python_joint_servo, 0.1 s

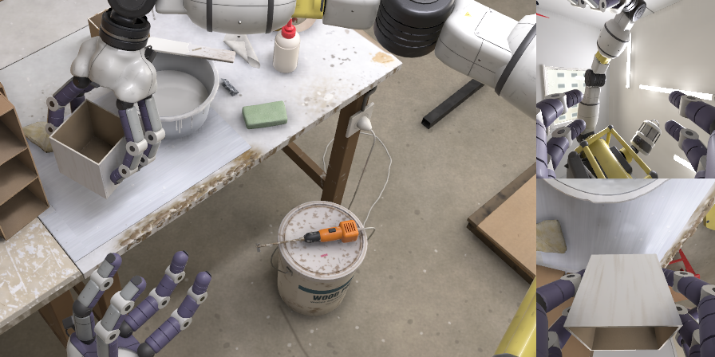R joints 92 3 -93 38 -64 76 29, 927 53 911, -2 44 -90, -100 -6 -1, 107, tips 30 -69 234, 29 64 235, -29 64 235, -29 -68 235. L joints 32 40 -50 81 7 80 -106, 649 214 978, -7 -74 67, 19 65 73, 150, tips 29 88 235, 29 -88 235, -29 -88 235, -29 87 234. Torso joints 576. Camera 245 598 2086, 27 -49 -83, -82 -57 6
right.servo_j([1.608, 0.044, -1.616, 0.670, -1.121, 1.328, 0.511])
right.gripper.move(0.107)
right.move_thumb(0.030, -0.069, 0.234)
right.move_index(0.029, 0.064, 0.235)
right.move_middle(-0.029, 0.064, 0.235)
right.move_ring(-0.029, -0.068, 0.235)
left.servo_j([0.557, 0.697, -0.869, 1.415, 0.114, 1.391, -1.853])
left.gripper.move(0.150)
left.move_thumb(0.029, 0.088, 0.235)
left.move_index(0.029, -0.088, 0.235)
left.move_middle(-0.029, -0.088, 0.235)
left.move_ring(-0.029, 0.087, 0.234)
torso.move(0.576)

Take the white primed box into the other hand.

right.servo_j([1.674, 0.099, -1.634, 0.824, -1.092, 1.303, 0.650])
right.gripper.move(0.093)
right.move_thumb(0.030, -0.056, 0.234)
right.move_index(0.029, 0.042, 0.232)
right.move_middle(-0.029, 0.043, 0.232)
right.move_ring(-0.029, -0.045, 0.233)
left.servo_j([0.520, 0.602, -0.840, 1.358, 0.175, 1.466, -1.886])
left.move_index(0.029, -0.087, 0.234)
left.move_middle(-0.029, -0.087, 0.234)
left.move_ring(-0.029, 0.088, 0.234)
torso.move(0.577)
